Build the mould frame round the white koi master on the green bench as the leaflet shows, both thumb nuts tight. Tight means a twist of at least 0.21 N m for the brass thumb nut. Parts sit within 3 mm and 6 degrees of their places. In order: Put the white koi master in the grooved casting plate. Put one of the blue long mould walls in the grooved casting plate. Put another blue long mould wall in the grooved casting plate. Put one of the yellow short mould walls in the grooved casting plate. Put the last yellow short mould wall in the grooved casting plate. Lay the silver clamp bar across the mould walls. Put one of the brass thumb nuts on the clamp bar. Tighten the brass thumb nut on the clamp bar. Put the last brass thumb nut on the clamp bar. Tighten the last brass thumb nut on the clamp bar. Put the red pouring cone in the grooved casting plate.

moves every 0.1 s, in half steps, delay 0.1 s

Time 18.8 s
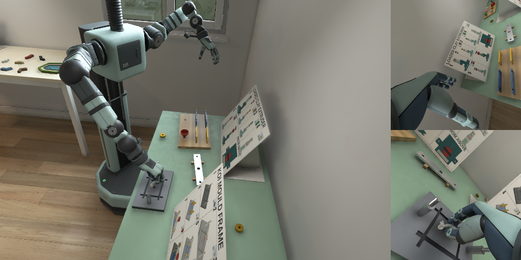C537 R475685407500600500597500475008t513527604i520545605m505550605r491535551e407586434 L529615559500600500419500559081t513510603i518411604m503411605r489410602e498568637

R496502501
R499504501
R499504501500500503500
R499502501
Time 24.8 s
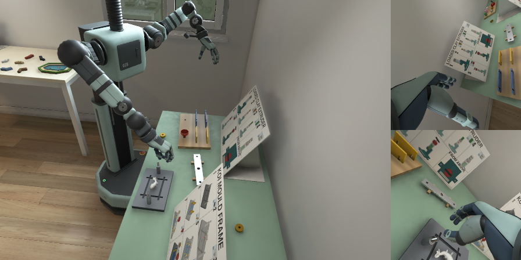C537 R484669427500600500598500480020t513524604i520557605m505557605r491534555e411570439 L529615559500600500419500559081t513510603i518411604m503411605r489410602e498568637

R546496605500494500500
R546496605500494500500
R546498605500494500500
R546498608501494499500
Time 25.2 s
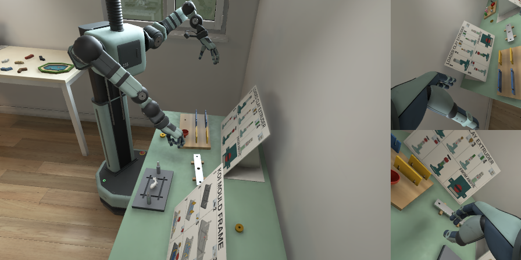C537 R494668449500600499599500485022t513522604i520557605m505557605r491534556e422568446 L529615559500600500419500559081t513510603i518411604m503411605r489410602e498568637

R545498606501494499500
R546498605500494500500
R545498603500494500500
R545496603500494500500e556510554
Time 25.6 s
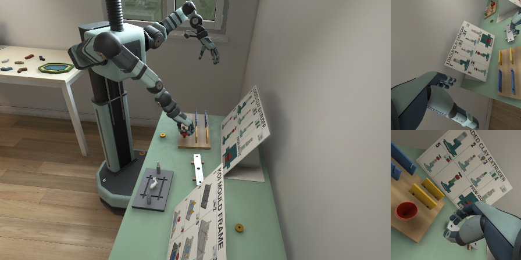C537 R505668471500600500599500489022t513522604i520557605m505557605r491534556e435568457 L529615559500600500419500559081t513510603i518411604m503411605r489410602e498568637

R545496603500494500500
R545498603501494499500
R543498605501494499500
R543496605500494500500
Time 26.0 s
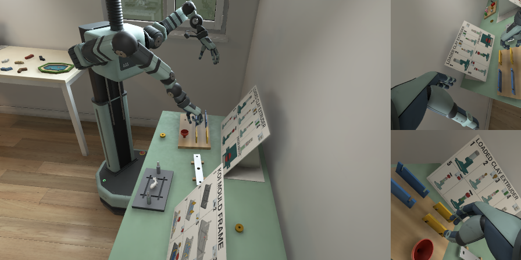C537 R515668492500600500600500493022t513522604i520557605m505557605r491534556e446570470 L529615559500600500419500559081t513510603i518411604m503411605r489410602e498568637

R543496602500494500500
R543498602e539528571
R543498599501496499500e533544556
R539502589500494500500e528554545
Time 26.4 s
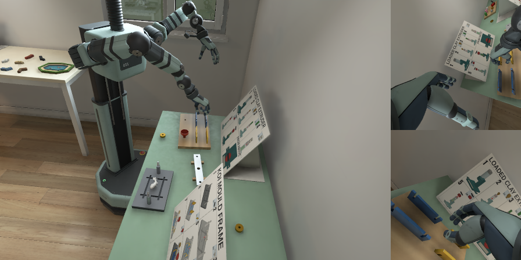C537 R525668514500600500600500497022t513522604i520557605m505557605r491534556e454576484 L529615559500600500419500559081t513510603i518411604m503411605r489410602e498568637

R532510572500494500500e524562535
R520520550e520562525
R508530526499498499500e511556509
R501526507e504540499
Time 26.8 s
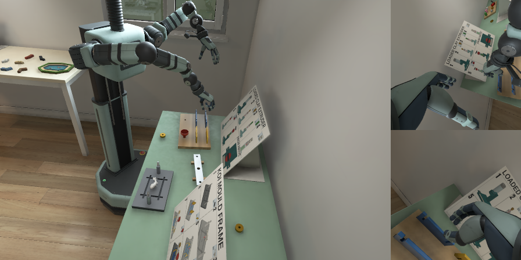C537 R530672525499600500600501500022t513522604i520557605m505557605r491534556e458587489 L529615559500600500419500559081t513510603i518411604m503411605r489410602e498567637

R497514500
hold
hold
hold
R496512498
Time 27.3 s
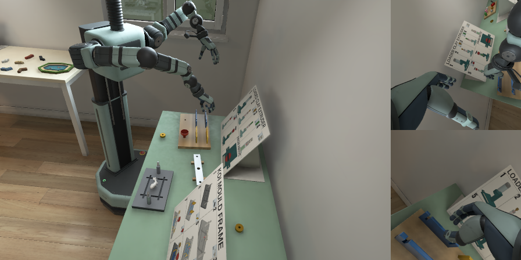C537 R530674525500600499600500500022t513522604i520557605m505557605r491534556e459590488 L529615559500600500419500559081t513510603i518411604m503411605r489410602e498568637

R493526498501498499500
R493530498
R494526497e504528499
R496526498e500532497
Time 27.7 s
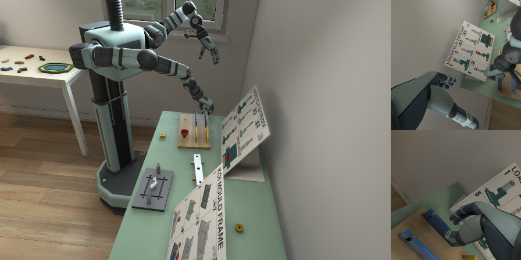C537 R530679525500600500600500501022t513522604i520557605m505557605r491534556e459594488 L529615559500600500419500559081t513510603i518411604m503411605r489410602e498567637

R497522497e502530496
R497512500e503518500
Re501508501
hold
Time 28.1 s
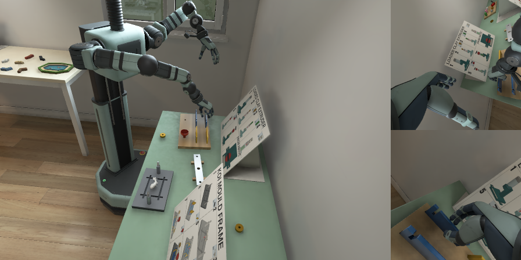C537 R530683525500600500600500501022t513522604i520557605m505557605r491534556e459598487 L529615559500600500419500559081t513510603i518411604m503411605r489410602e498568637

hold
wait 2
R497498497
hold
hold
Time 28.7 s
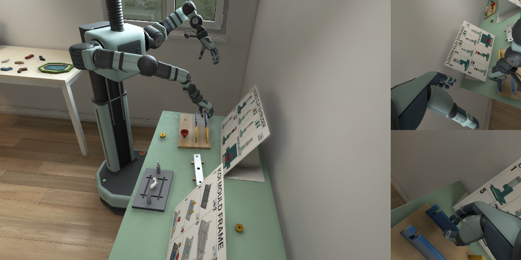C537 R530683525500600500600500501022t513522604i520557605m505557605r491534556e459598487 L529615559500600500419500559081t513510603i518411604m503411605r489410602e498568637

hold
Rt500504500i499498500m499498500
hold
hold
Rt500504500i499498500m499498500
